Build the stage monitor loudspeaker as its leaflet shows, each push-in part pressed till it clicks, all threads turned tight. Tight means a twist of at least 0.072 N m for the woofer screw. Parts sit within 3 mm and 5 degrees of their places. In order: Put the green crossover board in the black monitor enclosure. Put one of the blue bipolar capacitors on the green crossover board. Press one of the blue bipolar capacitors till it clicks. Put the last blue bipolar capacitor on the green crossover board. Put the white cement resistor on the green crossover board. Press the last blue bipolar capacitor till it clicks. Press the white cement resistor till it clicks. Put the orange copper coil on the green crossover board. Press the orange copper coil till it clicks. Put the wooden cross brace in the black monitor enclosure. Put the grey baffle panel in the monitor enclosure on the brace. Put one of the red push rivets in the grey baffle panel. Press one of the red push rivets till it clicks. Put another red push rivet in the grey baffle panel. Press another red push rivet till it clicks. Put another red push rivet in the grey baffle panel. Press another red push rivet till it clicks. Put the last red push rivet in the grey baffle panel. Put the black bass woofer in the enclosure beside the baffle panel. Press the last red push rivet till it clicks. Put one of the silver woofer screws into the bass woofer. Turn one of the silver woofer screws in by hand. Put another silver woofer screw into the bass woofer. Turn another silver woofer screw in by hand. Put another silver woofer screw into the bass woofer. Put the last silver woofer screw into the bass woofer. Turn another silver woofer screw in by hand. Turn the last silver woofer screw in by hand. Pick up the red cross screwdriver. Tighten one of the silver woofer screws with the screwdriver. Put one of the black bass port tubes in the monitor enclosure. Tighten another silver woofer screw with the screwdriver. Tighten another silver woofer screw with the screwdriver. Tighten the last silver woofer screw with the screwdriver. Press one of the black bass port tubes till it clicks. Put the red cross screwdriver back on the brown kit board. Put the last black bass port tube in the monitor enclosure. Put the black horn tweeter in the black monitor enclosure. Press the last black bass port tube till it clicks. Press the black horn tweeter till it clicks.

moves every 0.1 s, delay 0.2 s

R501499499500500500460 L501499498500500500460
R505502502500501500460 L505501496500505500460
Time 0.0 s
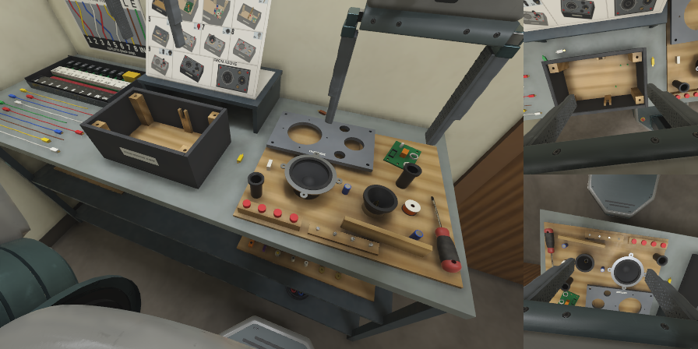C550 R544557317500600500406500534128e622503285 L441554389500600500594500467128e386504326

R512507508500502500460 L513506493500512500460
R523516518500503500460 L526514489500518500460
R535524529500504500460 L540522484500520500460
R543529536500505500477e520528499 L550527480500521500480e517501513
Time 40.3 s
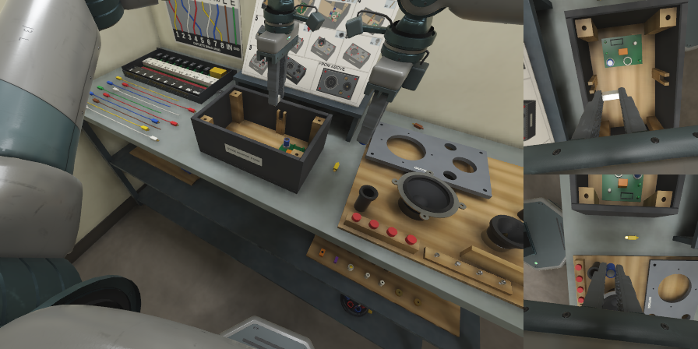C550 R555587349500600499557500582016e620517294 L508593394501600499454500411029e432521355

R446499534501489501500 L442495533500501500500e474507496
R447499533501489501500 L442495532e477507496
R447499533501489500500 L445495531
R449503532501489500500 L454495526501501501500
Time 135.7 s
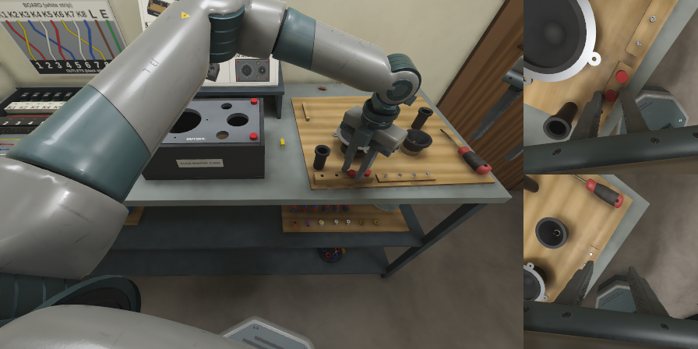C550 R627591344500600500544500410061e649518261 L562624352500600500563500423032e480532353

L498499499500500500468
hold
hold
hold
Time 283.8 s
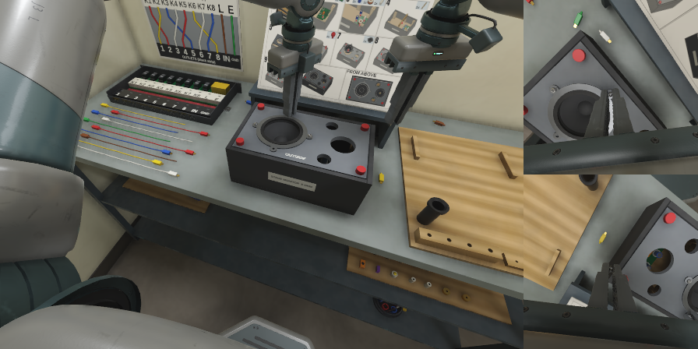C550 R578587362500600500400500490008e627524292 L520598385500600500583500555007e444511352

L500499499500565500500e498517506
L500499499500565500500
L501499499500565500500e500514505
L501499499500565500500
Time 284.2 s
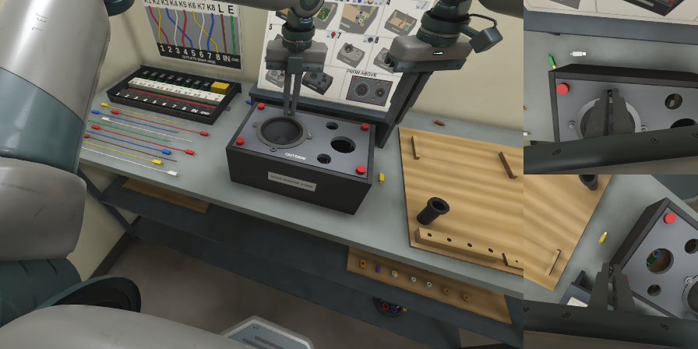C550 R578587362500600500400500490008e627524292 L520598385500600500598500480007e442516354

L501499499500565500500e500512504
L501499499500565499500
L501499499500565499500
L501499499500565499500e500513504
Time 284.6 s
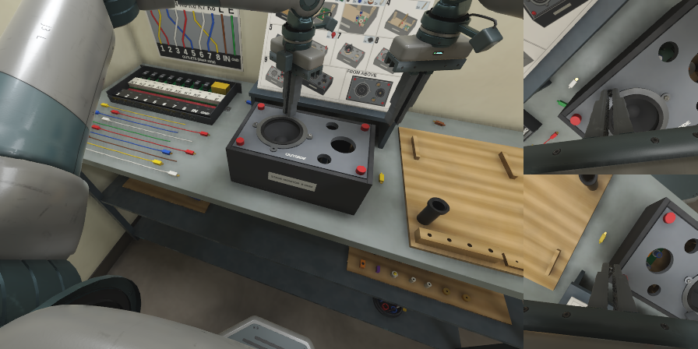C550 R578587362500600500400500490008e627524292 L520598385499600500554500416007e441520355

L501499499500565500500
L501499499500565500500
L501499498500565500500e502511503
L501499498500565499500
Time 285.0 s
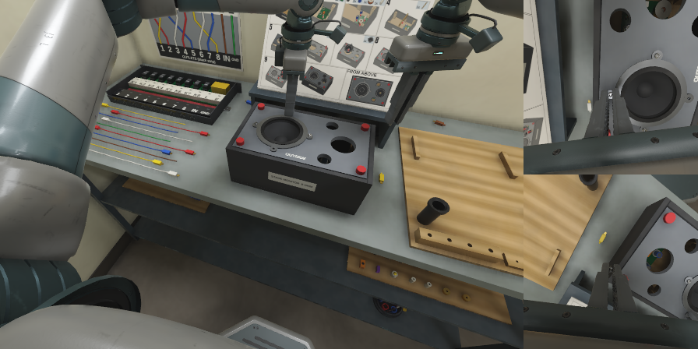C550 R578587362500600500400500490008e627524292 L520598385500600500478500402007e440524356

L501499498500565499500
L501499498500566500500e503511503
L501499498500566500500
L501498498500565500500e503508502
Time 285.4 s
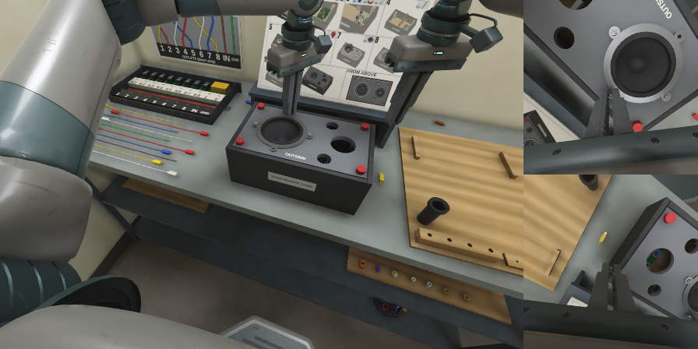C550 R578587362500600500400500490008e627524292 L520598385500600500415500447007e439528357

L500498498499565500500
L500498498499565500500e503508502
L500498498500565500500
L500498498500553500500
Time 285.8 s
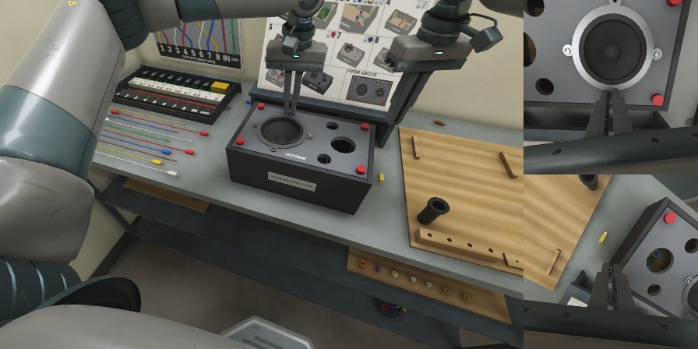C550 R578587362500600500400500490008e627524292 L520598385500600500401500514007e439530358

L500498498500532500500
hold
hold
hold
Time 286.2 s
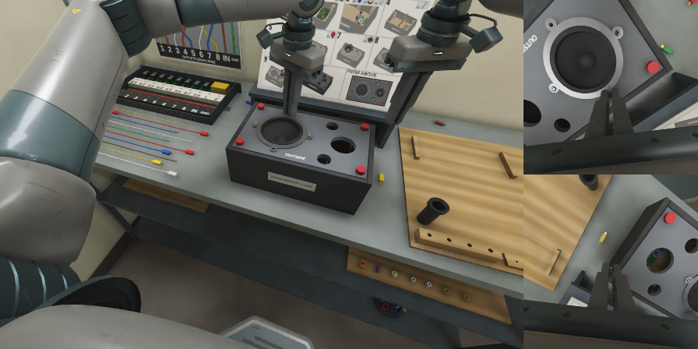C550 R578587362500600500400500490008e627524292 L520598385500600500437500578007e439533358

L499498499500500500513
hold
hold
hold
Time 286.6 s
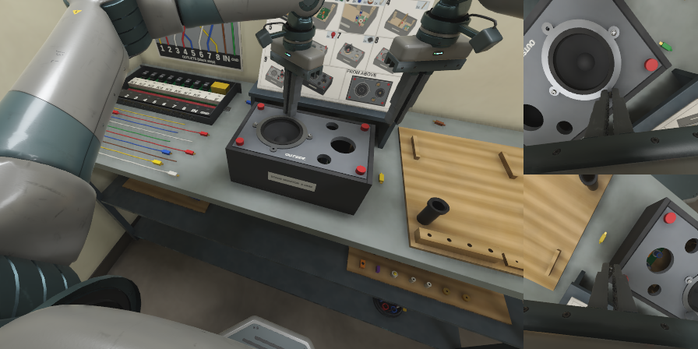C550 R578587362500600500400500490008e627524292 L520598385500600500439500580007e439533358

L500500499
hold
hold
hold
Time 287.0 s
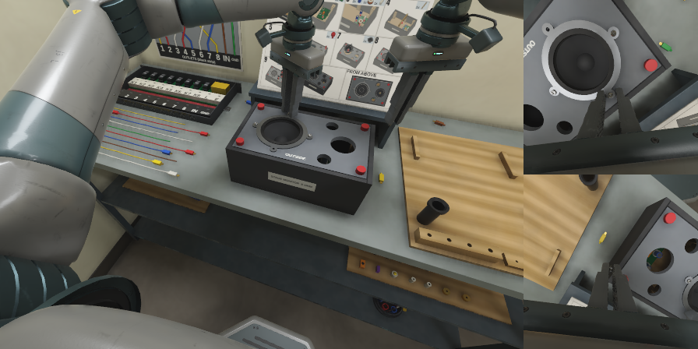C550 R578587362500600500400500490008e627524292 L520598385500600500439500580020e439533358

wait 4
L499500499
hold
hold
L500499499
hold
R495499498500498500500 L500494499500499500500
R487499497500495500500 L499487499500495500500e501492498
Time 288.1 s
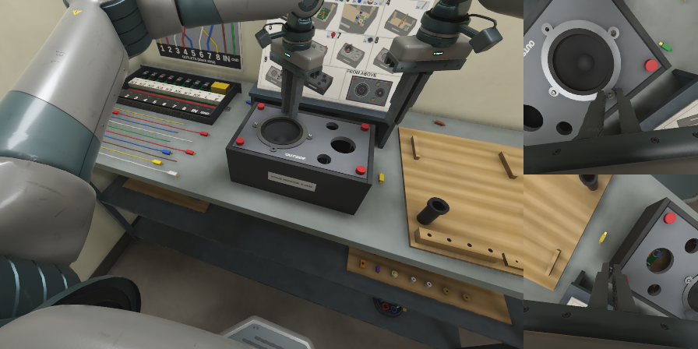C550 R578587362500600500400500490008e627524292 L520599385500600500439500580020e439533358

R472498495500491500500 L491480503500491500500e496488497
R456498492500486500500 L477478510500486500500e485489496
R444497490500483500500 L461482518500483500530e474494496
R438497490500481500500 L450489524500481500500e466499495
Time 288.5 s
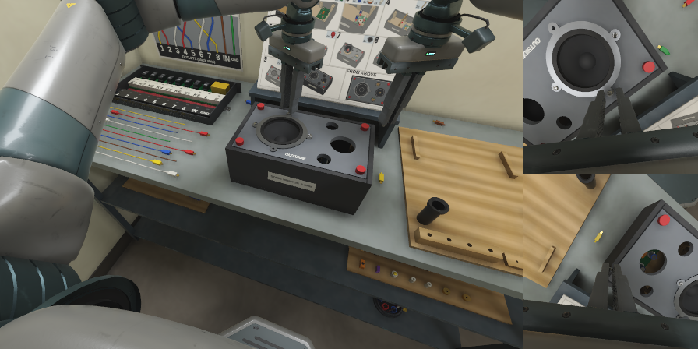C550 R572587361500600500401500483008e625524293 L518594386500600500434500575020e438531358

R436497490500481500500 L446495526500481500500e465502495
R437498490500481500500 L446498526500481500500e465504494
R438498489500481501500 L447498526500482500500e469503494
R438497489500481501500 L447498525500481500500
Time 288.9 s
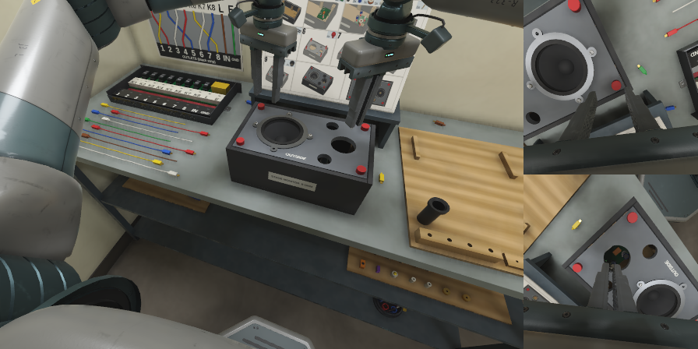C550 R551586358501600500408501461008e616523300 L502591394500600500419500558050e428529356

R438497488500481501500 L453498522500483500500
R438498489500481500500 L464499517501486501500
R440501489500481500500 L477499510501491501500
R443507490500481501500 L490499504
